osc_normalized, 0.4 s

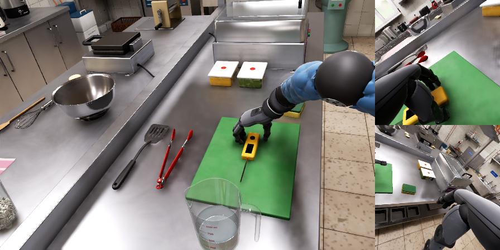R 431 29 303, 0 0 -100, 100 0 0, 96, tips 17 -13 122, 29 106 123, 6 107 125, -18 107 121. L 609 422 32, 7 -7 -100, -71 -71 0, 55, tips 17 -11 123, 27 -82 124, 6 -82 125, -16 -83 121. Camera -42 875 660, 77 -27 -58, -42 -90 -13

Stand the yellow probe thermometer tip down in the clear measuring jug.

[0.000, 0.000, 0.000, 0.000, 0.000, 0.000, -1.00, 0.000, 0.000, 0.000, 0.000, 0.000, 0.000, 0.000, 0.000, 0.000, 0.000, 0.000, 0.000, 0.000, 0.000, 0.000, 0.000, 0.000, 0.000, 0.26, 0.000, -0.061, -0.003, -0.002, 0.043, 0.001, 0.000, 0.038, 0.001, 0.008, 0.048, 0.000]
